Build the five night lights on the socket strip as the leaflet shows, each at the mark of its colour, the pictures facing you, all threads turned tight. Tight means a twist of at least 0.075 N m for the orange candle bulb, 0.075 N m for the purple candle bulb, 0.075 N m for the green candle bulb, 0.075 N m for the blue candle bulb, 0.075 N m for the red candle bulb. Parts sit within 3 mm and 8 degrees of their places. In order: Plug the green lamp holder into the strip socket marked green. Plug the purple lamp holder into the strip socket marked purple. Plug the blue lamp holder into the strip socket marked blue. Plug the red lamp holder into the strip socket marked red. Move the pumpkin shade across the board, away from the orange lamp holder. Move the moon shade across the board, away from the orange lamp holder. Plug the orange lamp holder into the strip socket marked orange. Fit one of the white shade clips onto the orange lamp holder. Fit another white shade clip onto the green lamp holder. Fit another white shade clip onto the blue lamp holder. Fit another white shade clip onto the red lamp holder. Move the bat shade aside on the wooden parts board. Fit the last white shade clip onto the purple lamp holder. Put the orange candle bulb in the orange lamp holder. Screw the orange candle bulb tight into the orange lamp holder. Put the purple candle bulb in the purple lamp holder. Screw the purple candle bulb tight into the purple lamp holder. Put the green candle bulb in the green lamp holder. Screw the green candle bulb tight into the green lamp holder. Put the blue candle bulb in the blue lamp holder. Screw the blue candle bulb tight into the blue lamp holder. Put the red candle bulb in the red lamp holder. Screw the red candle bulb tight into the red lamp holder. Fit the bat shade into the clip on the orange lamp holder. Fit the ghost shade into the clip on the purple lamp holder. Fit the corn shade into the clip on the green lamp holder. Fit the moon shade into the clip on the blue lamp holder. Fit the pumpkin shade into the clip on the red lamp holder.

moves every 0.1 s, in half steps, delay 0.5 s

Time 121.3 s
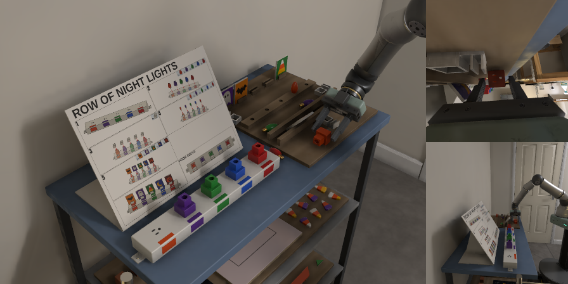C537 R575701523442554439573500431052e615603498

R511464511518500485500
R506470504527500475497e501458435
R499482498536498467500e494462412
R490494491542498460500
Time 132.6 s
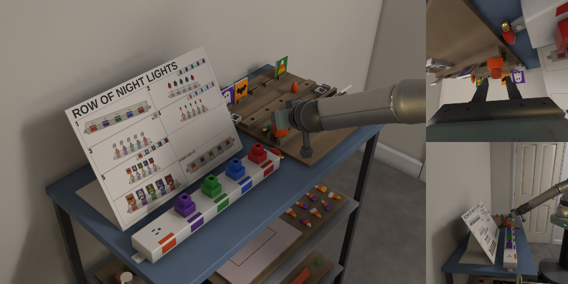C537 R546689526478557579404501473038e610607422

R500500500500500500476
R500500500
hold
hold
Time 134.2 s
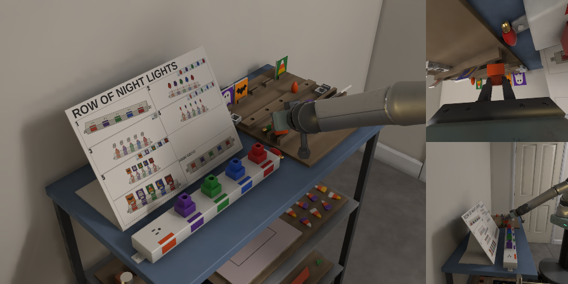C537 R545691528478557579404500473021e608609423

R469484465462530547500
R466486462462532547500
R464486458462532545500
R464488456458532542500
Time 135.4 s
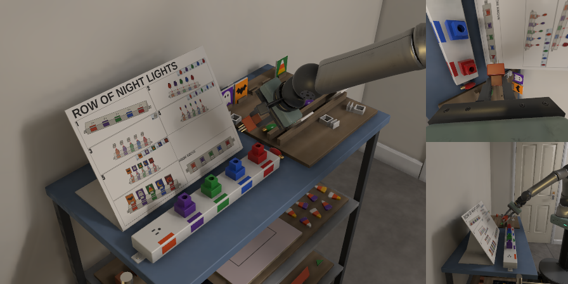C537 R526676506457577548450436558021e619587437

R456498448450538521500e490508513
R456498448450538520500e487510511
R456498448448540516500e487512510
R456498448447540514500e484516508
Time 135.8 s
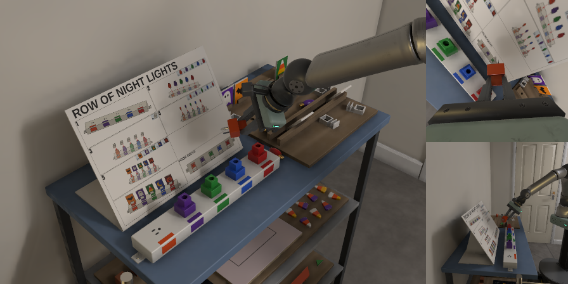C537 R516675495450581533485455588021e619587440

R458502448447538512500e482520509
R457500446446538510500
R456500448446538506500
R457502450446538504500
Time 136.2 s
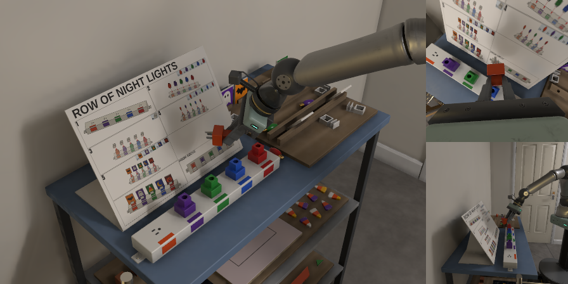C537 R508674484446582519514487598021e616589442

R459504449444538500500
R461504449444538498500
R461506449445538496500
R460506451444536494500
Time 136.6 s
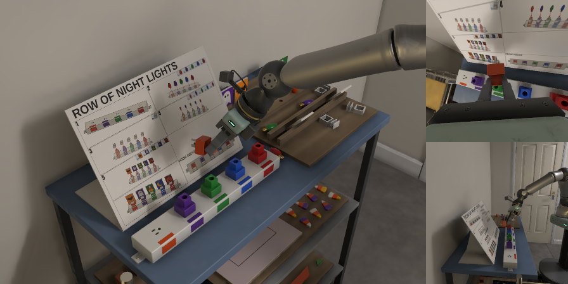C537 R499674473442581502543528586021e612593443

R461506455443536492500
R463506454444536489500
R465508454445534485500
R466510455444532483500
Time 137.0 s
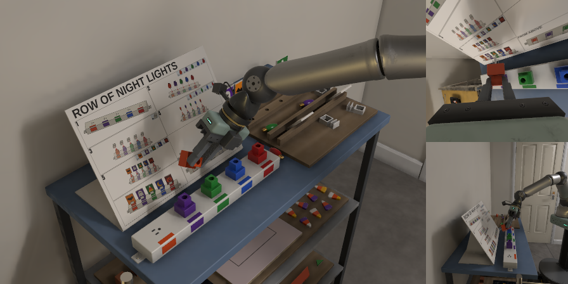C537 R488675460440578484566560545021e607600445

R467512459443532481500
R470512462445532479500
R471516464446530476500
R474518467446528476500
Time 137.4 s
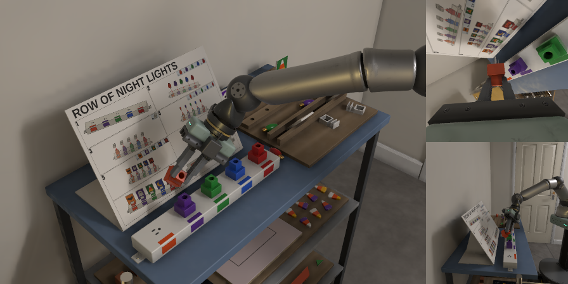C537 R480677449439573468578563497021e601609448

R478520472452524476500
R483518479460520479500
R488518485470514484500
R494512490481510490500
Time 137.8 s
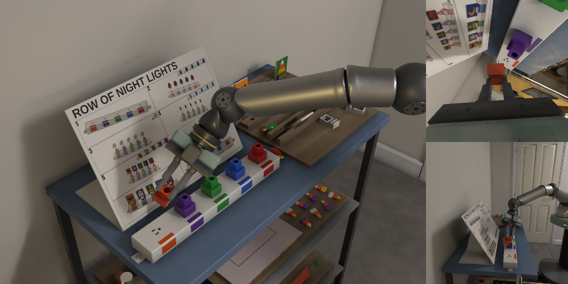C537 R474679441441567455580544460021e595621452

R498508494490504495500
R499500498
R499500503500500500500
hold
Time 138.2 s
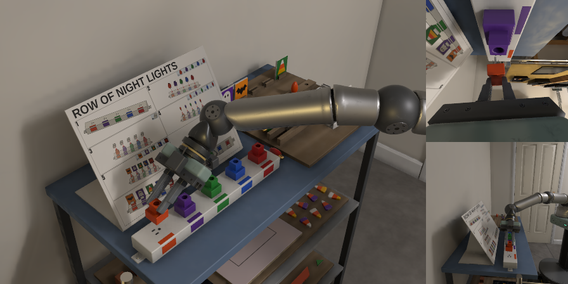C537 R468684435443558442574507433021e591637458

hold
R500506500
R500510500503500501500
R500518500
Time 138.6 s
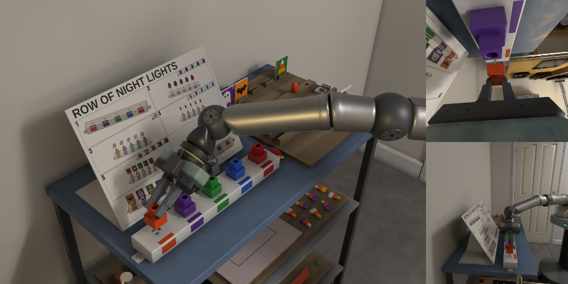C537 R468685434443556440573499431021e591642460

R500520500502502499500
R500518500
R500512500
R500510500
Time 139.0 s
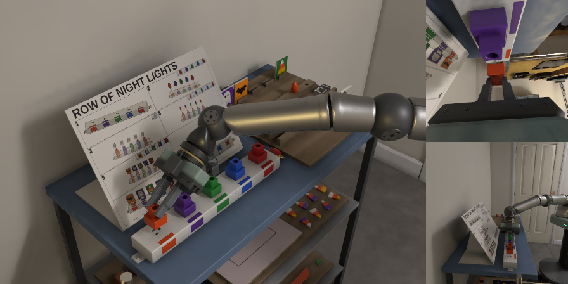C537 R468686434443556440573500431021e590642460

hold
hold
R500508500
R500512500
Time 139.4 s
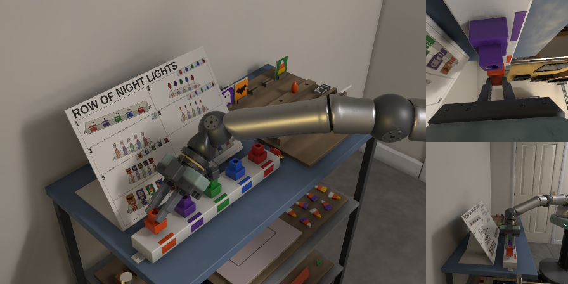C537 R468689433442557441572501431021e590642459

R500518500
R500524500
R500528500
R500534500
R500534500
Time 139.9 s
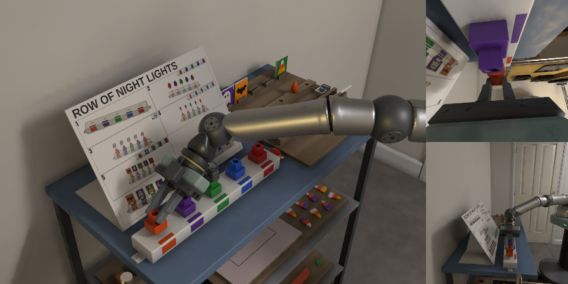C537 R468689433442557441572501431021e590643459

R500536500
hold
hold
hold
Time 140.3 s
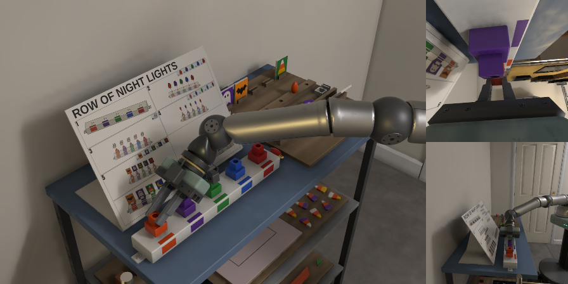C537 R468691433442556441572501431021e590645459

R497504499500500500500
hold
hold
hold
R500500500500500500500
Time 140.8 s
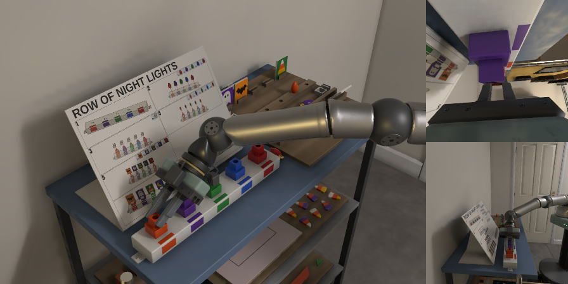C537 R468692433442556441572501431021e590646459

hold
hold
hold
R500500500500500500510
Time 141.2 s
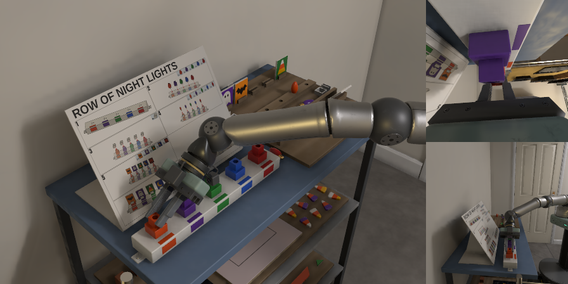C537 R468692433442556441572501431021e590645459

R500500500500500500509
hold
hold
R500502500
R501508502501500497500
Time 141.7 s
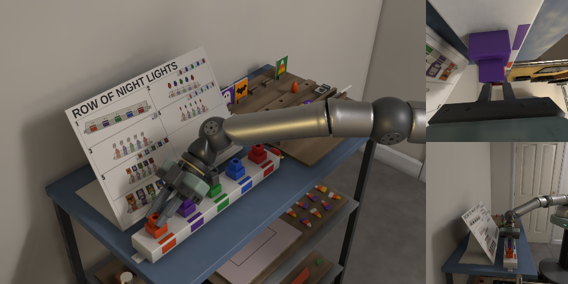C537 R468692433442556441572501431021e590644459

R503508503
R507492506
R513472512504500499500
R525454525509500496500
R540456538514500492503
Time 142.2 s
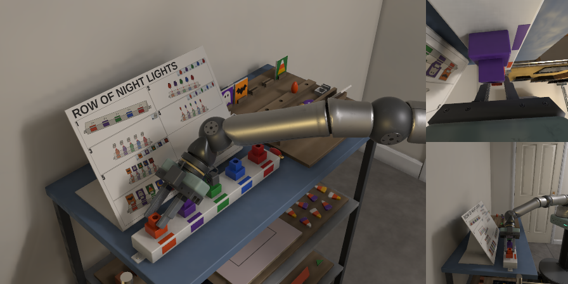C537 R468692433442556441572501431030e590644459

R559468552521500488500
R572478564530500484500
R584490577535500480500
R592502582535500480505e534426472
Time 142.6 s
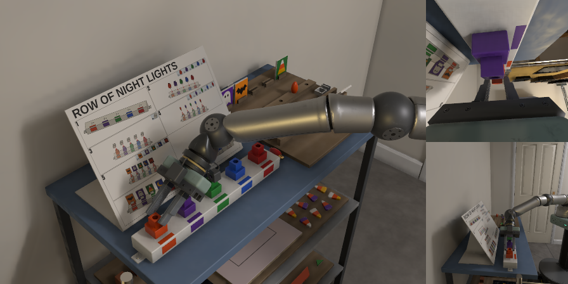C537 R469690435443558441572501431030e591639459

R593506586535500480500e535438469
R595506583533498479503
R595508583531498480500
R595508585531498480500
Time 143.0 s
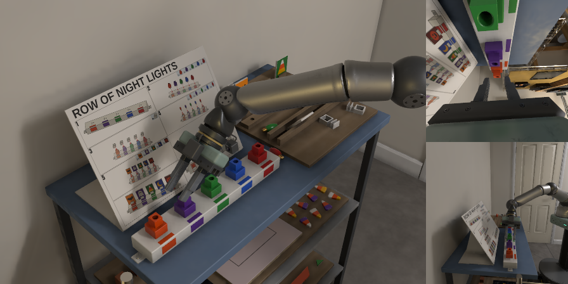C537 R481682446448570452572506431033e597617455

R595508583531498480500
R593510584529500480505
R593510584529498480500e520480479
R595508585529498480500e515484479
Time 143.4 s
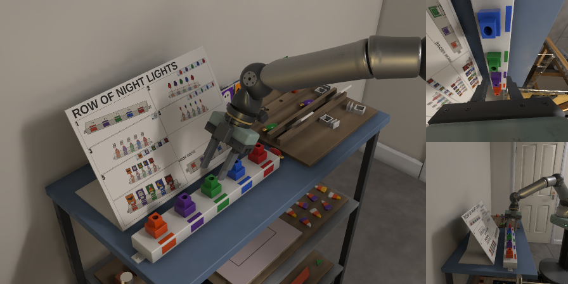C537 R502683464459587472574513434041e605602450

R595508583528498478500
R595508585528498478505
R593508586526498479500
R593508584526498479500
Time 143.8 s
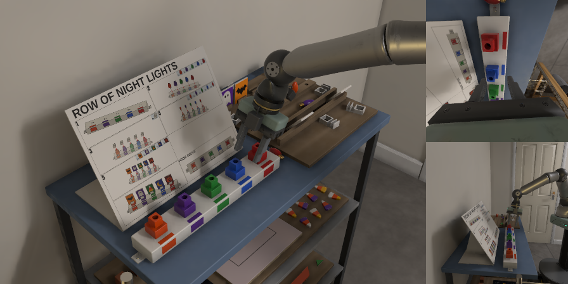C537 R520684481471595489576516437046e611594447

R593508586528500478500
R595508583528500478505
R593508584527498477500
R593508586527498475503e479528485
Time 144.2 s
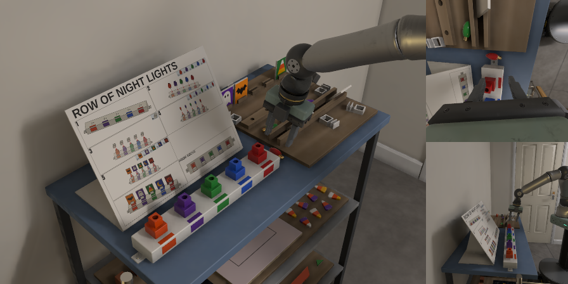C537 R543686502487598511580517442051e615590444

R593508586527498475500
R593508584528500474503
R593512584530500473500
R588514582531498471500
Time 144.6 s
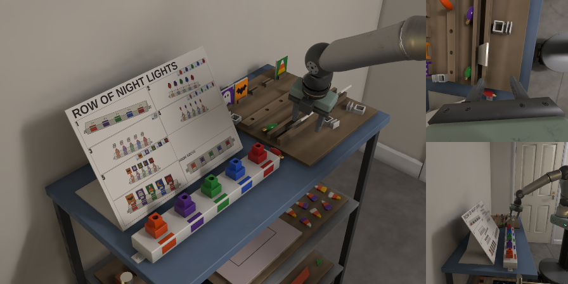C537 R564688520501595530583516446056e616590442

R578516573528500472500
R563516562524500478500
R543514544519500484500
R525510527513500489503
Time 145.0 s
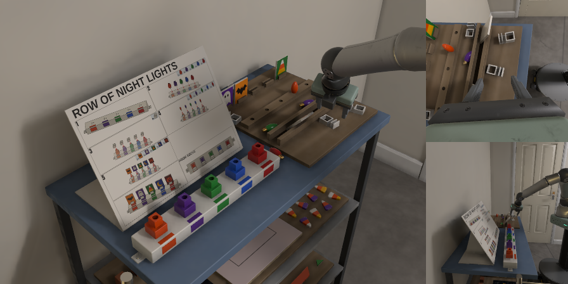C537 R585690539518586548586510450062e611596440

R509506512
hold
R500500500
hold
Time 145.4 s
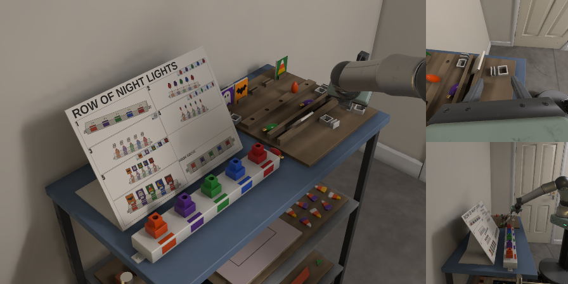C537 R603693554533570564587503451062e602610439

hold
R501508504
R503516507
R504526511
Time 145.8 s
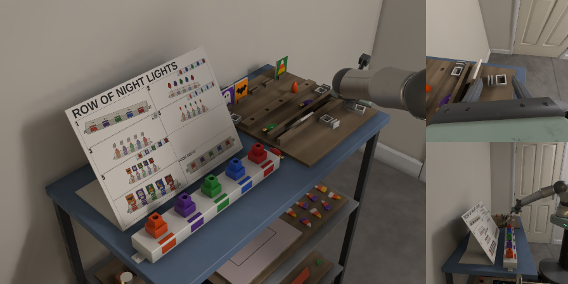C537 R606695558537564567587502451065e599616439

R505530513499500498500
R505530513
R504528511
R505520507
R501510504
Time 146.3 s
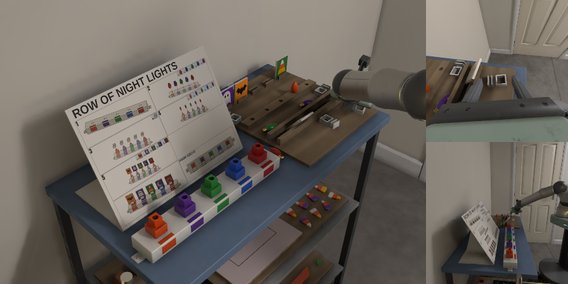C537 R606696559537564567587501451065e599617440

hold
hold
R500500500500500500480
hold
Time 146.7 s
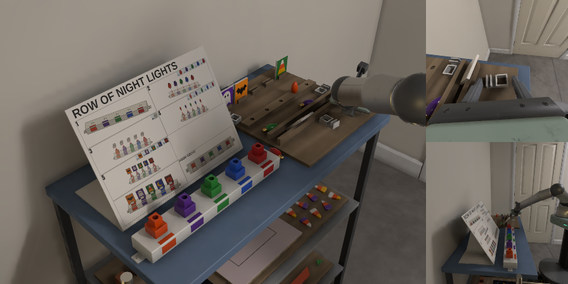C537 R607703562537564567587500451065e596622443

hold
hold
R500500500500500500494
hold
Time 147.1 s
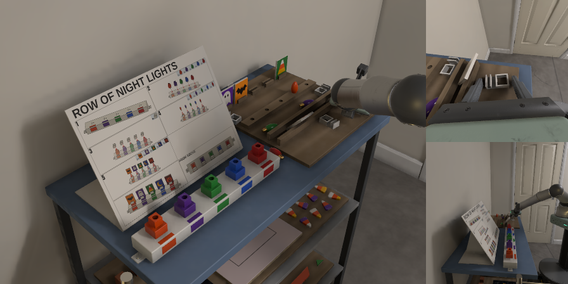C537 R608704562537564567587501451065e596623444

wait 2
R499492496498498501500
R492482490496496500500
R481470479488490496500
R467462465480480493500
R451456450470470490500
R436454439463462488500
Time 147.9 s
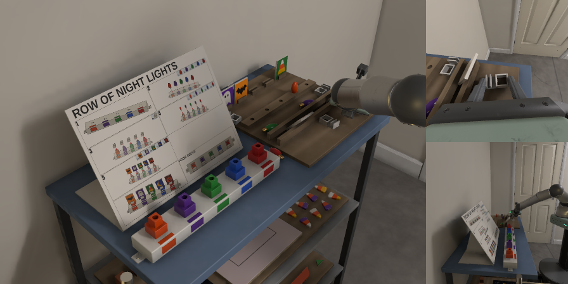C537 R608704562537564567587500451050e596623444

R426456430461458489500
R419462424460454492500
R413466420463452493500
R413470420466452496500
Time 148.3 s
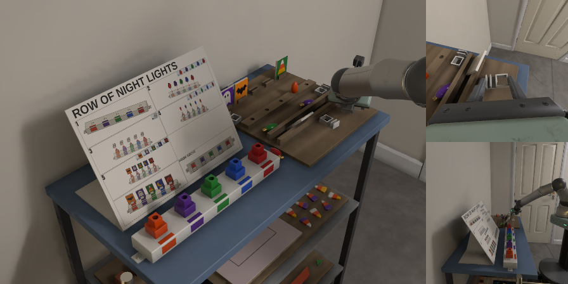C537 R602697556532571563592492463050e600612443

R410476417470452499500
R410478417470452501500
R410480417473452502500
R410484417474452504500
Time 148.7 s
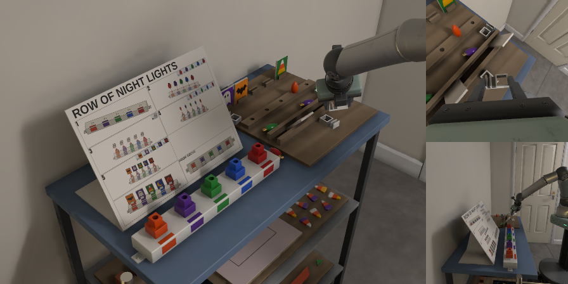C537 R585688540519585549598479500050e613591446

R409488415476452505500
R407488416479452506500
R407490416480452510500
R409492415481452512500
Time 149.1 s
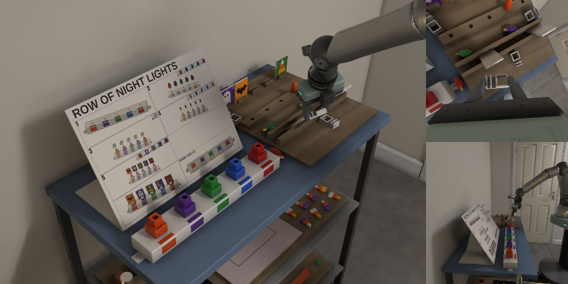C537 R566682522505594533590482540050e622582451

R410494417482452514500
R409496415483452517500e475524514
R409498415486452518500
R408498413486452520500
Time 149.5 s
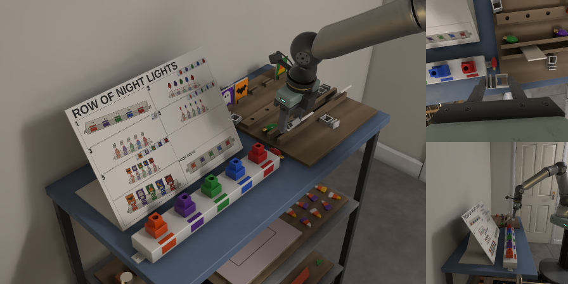C537 R545679503492598516569494572050e623581456

R407500416487452522500
R408504418489452526500
R407506416492452529500
R407508416493452531500
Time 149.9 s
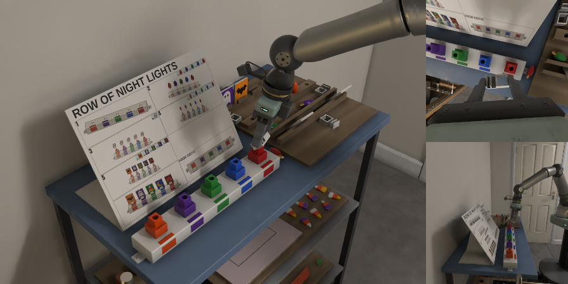C537 R528677486480598500542508590050e619585460

R409510415492452535500
R411514419494450539500
R416518421495452543500
R420524426496454545500
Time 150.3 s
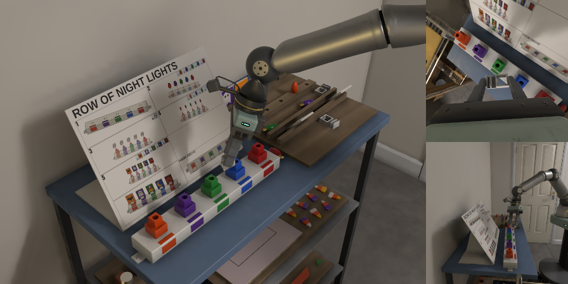C537 R508677467468593482504521598050e611593463

R434526440499460541500
R448528456499468535500
R467524470498478527500
R480520482498486518500
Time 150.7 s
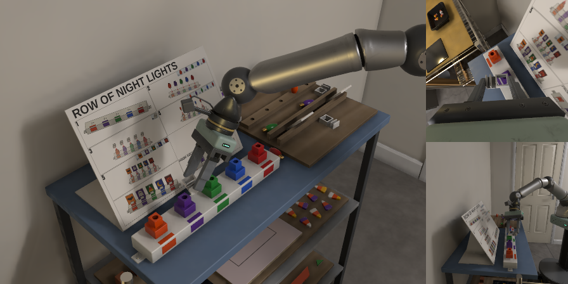C537 R486678446455580461457519588050e602608467

R491510493
hold
hold
hold
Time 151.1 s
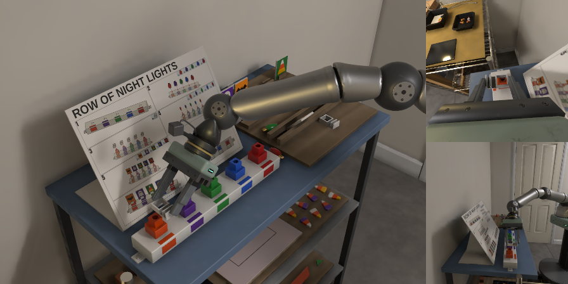C537 R473683434448566446430504572050e594629468

hold
R499502503
R499506503
R500510500
R500510500501500502500
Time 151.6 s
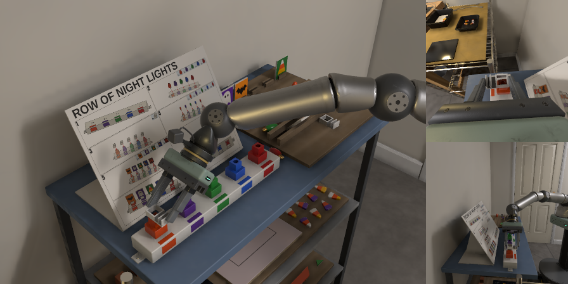C537 R471685432447563443427500569050e592635467

R499512503
R499512503
R500512500
R500512500
R500510500
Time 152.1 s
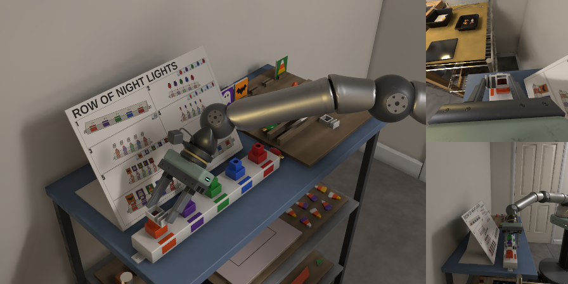C537 R471686433447563443427500569050e592636467

R500512500
R500510500
R500510500
R500506500
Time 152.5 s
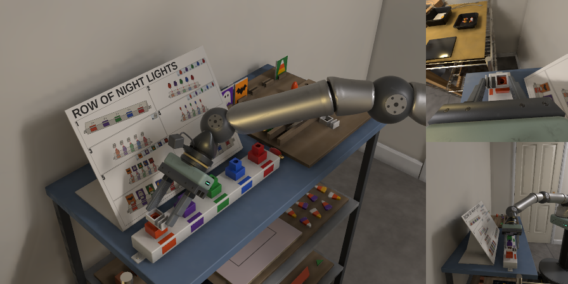C537 R471689433446563444427500569050e592637468

R500504500
hold
hold
R500502500500500500510
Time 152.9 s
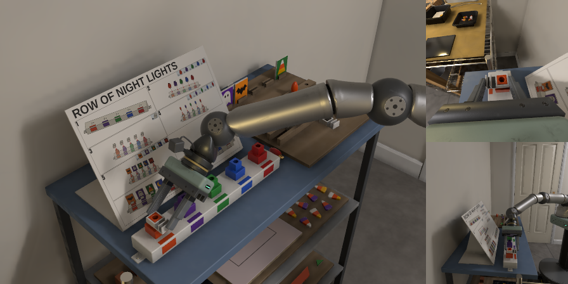C537 R471691433446563444427500569050e592638468

hold
hold
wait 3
R500498500
R503492503
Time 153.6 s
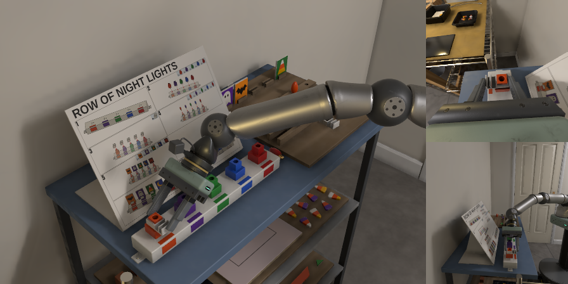C537 R471692433446562443427500569050e591639468

R507484506
R512472515500502496500
R523466525499504492500
R537464546496508484500
R548468563496512478500
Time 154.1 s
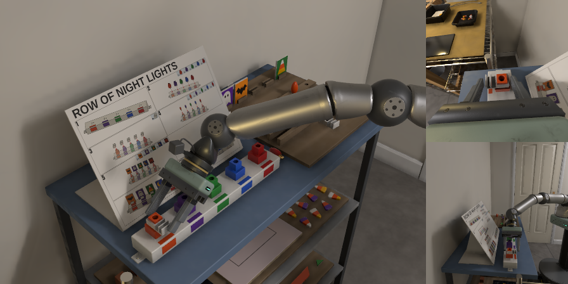C537 R471692433446563444427500569060e591639468

R558478576495514472500
R566488586494516468500
R569494594494518468500e531448531
R569500595497518469500
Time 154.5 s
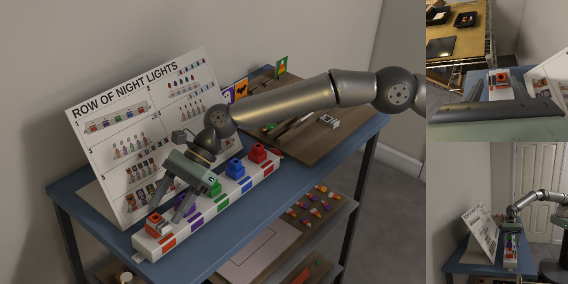C537 R474687436447564444429502570060e594631471

R569502594497518471500
R569504595498516473500
R569504595499516475500
R567504594501518474500
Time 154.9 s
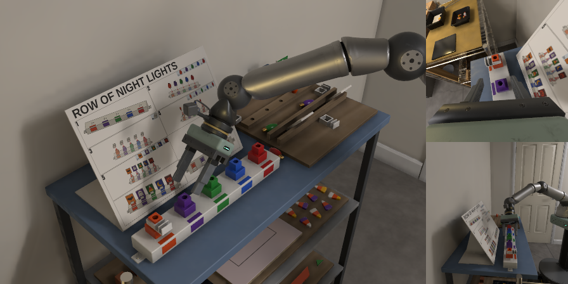C537 R484682450453571447437516576060e600616480

R569504595501518474500
R569504595501516476500
R569506595501516476500
R567506594501518476500
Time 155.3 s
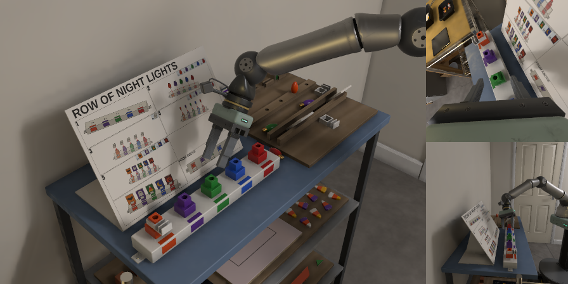C537 R502682474464579451456532584060e607607486

R569506594502518478500
R569506594503518480500
R569506595503518480500
R567506596504520477503
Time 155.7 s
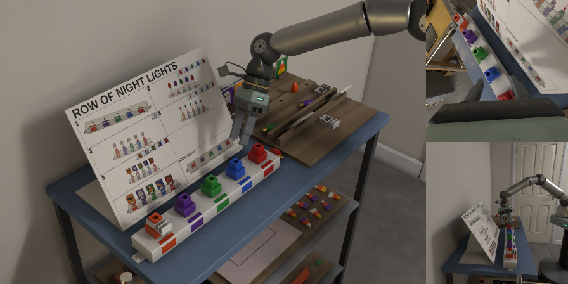C537 R515683492471585455472538588060e613602493

R567506594504520477500
R569508594505520479500e507510523
R569508595507520480500
R569508594507520480500
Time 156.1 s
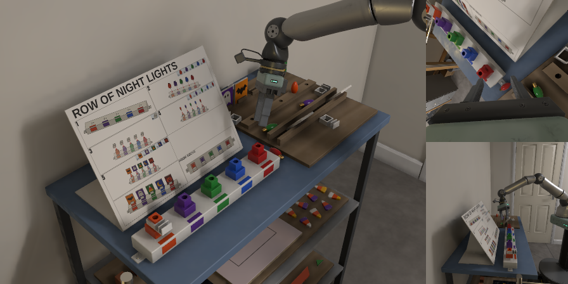C537 R532684516481590460493540592060e618600499

R567508596507520478500
R569508595507522478500
R569510594509524479500
R569512594511524479500
